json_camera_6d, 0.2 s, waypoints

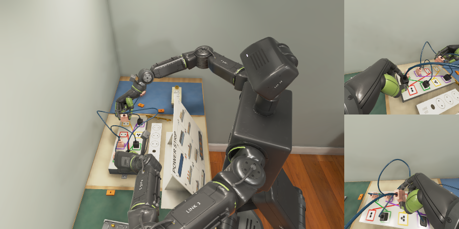R -228 14 1146, -1 100 -3, -95 0 30, 14, tips 2 27 122, 18 66 125, 7 46 62, -10 44 56, -22 42 50. L -175 163 975, 2 7 100, 100 3 -2, 10, tips 17 -30 124, 15 -64 125, 7 -45 63, -10 -43 56, -22 -42 51. Base. Camera 1768, 1 -72 -70
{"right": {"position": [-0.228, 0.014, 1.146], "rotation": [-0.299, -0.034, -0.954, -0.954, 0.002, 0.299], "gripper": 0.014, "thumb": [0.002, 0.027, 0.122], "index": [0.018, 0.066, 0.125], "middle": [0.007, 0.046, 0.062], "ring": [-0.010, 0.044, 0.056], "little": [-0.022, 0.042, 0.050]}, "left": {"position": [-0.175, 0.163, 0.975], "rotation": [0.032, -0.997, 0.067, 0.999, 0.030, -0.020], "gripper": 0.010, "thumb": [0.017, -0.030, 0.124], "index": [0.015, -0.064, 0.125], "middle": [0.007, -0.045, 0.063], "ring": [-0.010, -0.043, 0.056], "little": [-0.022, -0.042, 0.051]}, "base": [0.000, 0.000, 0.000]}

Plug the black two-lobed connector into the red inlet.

{"right": {"position": [-0.232, 0.042, 1.168], "rotation": [-0.294, -0.042, -0.955, -0.956, 0.010, 0.294], "gripper": 0.000, "thumb": [0.018, 0.061, 0.109], "index": [0.021, 0.033, 0.110], "middle": [0.007, 0.046, 0.062], "ring": [-0.010, 0.044, 0.055], "little": [-0.021, 0.042, 0.051]}, "left": {"position": [-0.175, 0.164, 0.976], "rotation": [0.033, -0.997, 0.068, 0.999, 0.031, -0.019], "gripper": 0.000, "thumb": [0.021, -0.068, 0.106], "index": [0.023, -0.026, 0.104], "middle": [0.007, -0.045, 0.063], "ring": [-0.010, -0.044, 0.055], "little": [-0.021, -0.041, 0.051]}, "base": [0.000, 0.000, 0.000]}
